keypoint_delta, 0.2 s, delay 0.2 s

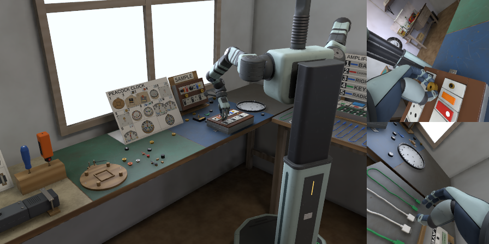R 761 686 1909, 0 100 1, -51 -1 86, 25, tips 13 21 104, 20 58 106, 5 58 105, -8 34 56. L 214 733 1735, 0 100 -1, -29 1 96, 15, tips 12 -25 104, 21 -53 105, 6 -53 105, -9 -36 47. Base. Camera 800, -1 40 92, 100 2 0

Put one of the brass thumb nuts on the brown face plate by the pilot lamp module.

R499500500503499496498499503t500500500i500500500m500500500r500500500 L499500500499500504502500495t500501500i499499500m499499500r500500500 B500500500
